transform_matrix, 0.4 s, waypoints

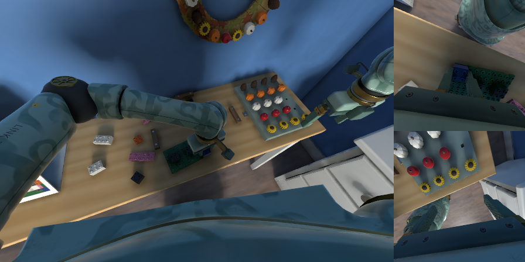R 354 -446 140, 0 0 -100, 0 -100 0, 110. L 347 -64 31, -1 -1 -100, -34 94 0, 31. Base. Camera 165 -9 530, 47 -6 -88, -13 -99 0
right matrix: 1.000 0.002 0.002 0.354 0.002 -1.000 -0.004 -0.446 0.002 0.004 -1.000 0.140; gripper: 0.110
left matrix: -0.941 -0.338 -0.013 0.347 -0.338 0.941 -0.008 -0.064 0.015 -0.003 -1.000 0.031; gripper: 0.031
base: 0.000 0.000 0.000

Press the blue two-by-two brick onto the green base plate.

right matrix: 1.000 0.001 0.002 0.354 0.001 -1.000 -0.004 -0.446 0.002 0.004 -1.000 0.139
left matrix: -0.938 -0.346 -0.012 0.347 -0.346 0.938 -0.006 -0.064 0.014 -0.002 -1.000 0.033; gripper: 0.000
